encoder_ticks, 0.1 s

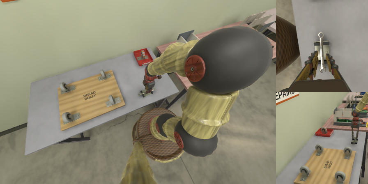R joints 3 -14 35 126 0 32 -98, 357 -14 66, 1 0 -100, 100 8 1, 29. Torso joints 239. Camera 32 174 800, 41 -13 -91, -29 -96 0
2080,1893,2448,3486,2052,2407,935,29,239

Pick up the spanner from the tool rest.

2080,1914,2472,3481,2052,2366,935,29,239
